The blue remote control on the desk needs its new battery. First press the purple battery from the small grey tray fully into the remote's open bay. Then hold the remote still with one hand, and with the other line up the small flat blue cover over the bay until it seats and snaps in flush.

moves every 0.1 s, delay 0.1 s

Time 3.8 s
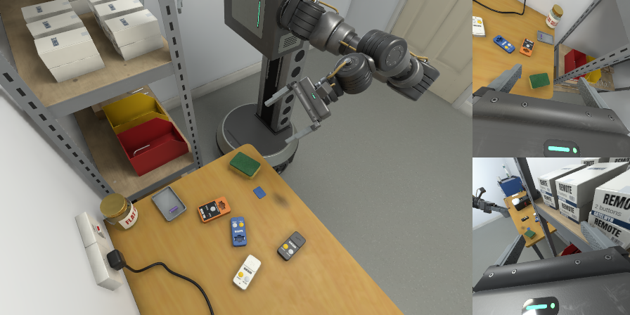C555 R440603461509527404401499490110e394613564 L522637360429567480445464575110e626617396

L468552467516474485500
L472553469512473484500
L478554470508472483500
L483551472503473484500e440484473
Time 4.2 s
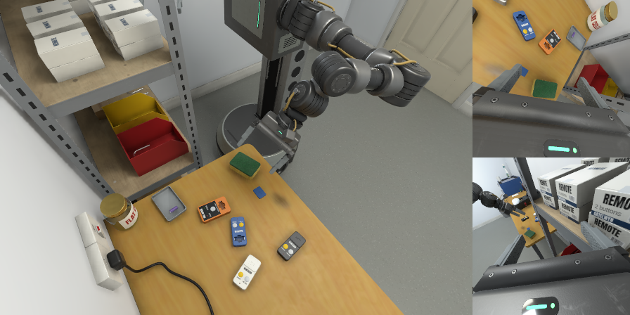C555 R440602461509527404401499490110e394613564 L512657348453584472417469546110e603608380

L487548473498474485500e438485477
L491540473493476486500e439487482
L494534475489478488500e439491486
L495527477486481490500e443494491
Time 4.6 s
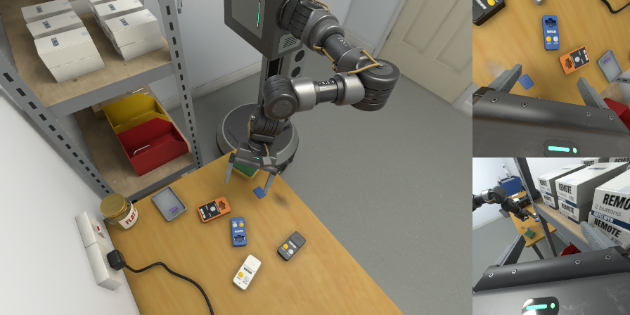C555 R440602461509527404401499490110e394613564 L508675336484587453402490514110e578603372

L495520478485484492500e447496495
L494513480485487494500e452499498
L493507483485491496500e458499500
L494504486486493497500e464499502
